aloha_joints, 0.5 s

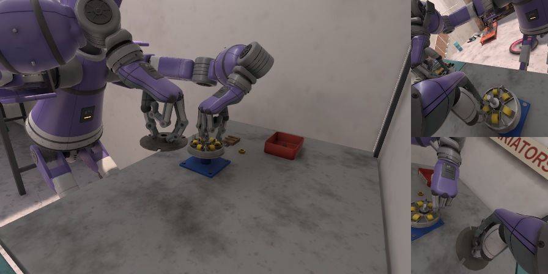R joints 135 50 -84 108 -102 73 -139, 562 -135 159, 0 0 -100, 94 34 0, 20, tips 15 29 125, 25 64 126, 6 64 125, -10 44 55. L joints 120 19 -71 58 114 -96 -76, 566 42 100, 0 0 -100, 49 87 0, 14, tips 15 -26 124, 15 -68 126, 6 -44 68, -10 -42 60. Torso joints 328. Base. Camera 863 -443 327, -51 78 -37, 83 56 4
[2.089, 0.340, -1.235, 1.013, 1.995, -1.680, -1.328, 0.15, 0.015, -0.026, 0.124, 0.015, -0.068, 0.126, 0.006, -0.044, 0.068, -0.010, -0.042, 0.060, 2.355, 0.868, -1.472, 1.878, -1.773, 1.273, -2.425, 0.21, 0.015, 0.029, 0.125, 0.025, 0.064, 0.126, 0.006, 0.064, 0.125, -0.010, 0.044, 0.055, 0.328, 0.000, 0.000, 0.000]

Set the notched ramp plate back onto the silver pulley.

[2.123, 0.649, -1.241, 1.388, 1.907, -1.389, -0.706, 0.16, 0.015, -0.026, 0.124, 0.014, -0.069, 0.126, 0.007, -0.042, 0.073, -0.010, -0.041, 0.065, 2.356, 0.869, -1.471, 1.878, -1.772, 1.273, -2.426, 0.05, 0.018, 0.050, 0.118, 0.022, 0.053, 0.122, 0.006, 0.054, 0.121, -0.010, 0.044, 0.055, 0.328, 0.000, 0.000, 0.000]
